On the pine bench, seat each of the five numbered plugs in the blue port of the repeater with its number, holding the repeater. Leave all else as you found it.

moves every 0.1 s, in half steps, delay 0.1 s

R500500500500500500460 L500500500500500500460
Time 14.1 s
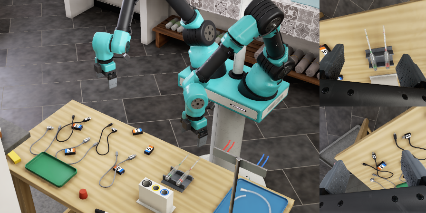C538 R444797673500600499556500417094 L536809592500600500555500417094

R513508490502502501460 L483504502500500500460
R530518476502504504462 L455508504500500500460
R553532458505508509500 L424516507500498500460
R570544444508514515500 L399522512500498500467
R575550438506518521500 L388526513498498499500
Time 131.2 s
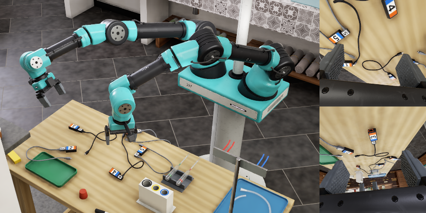C538 R388809656545586476547500588094 L468810586494600503402495483094

L563484427493516489500
L542490449497508495500
L520494475
L506498492
hold
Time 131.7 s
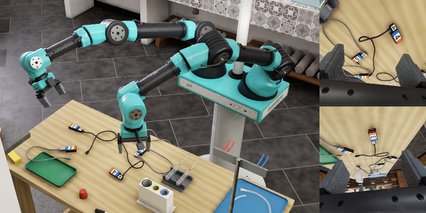C538 R388809656545586476547500588094 L478807574499600500400500491094

hold
hold
hold
hold
hold
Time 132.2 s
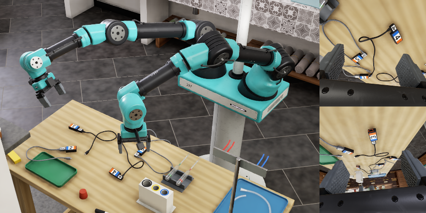C538 R388809656545586476547500588094 L478807574500600500400500491094

hold
hold
hold
hold
hold
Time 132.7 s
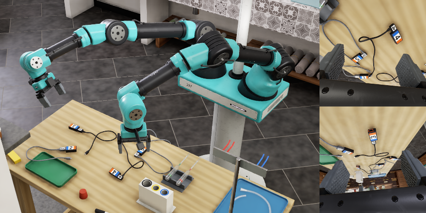C538 R388809656545586476547500588094 L478807574500600500400500491094

done
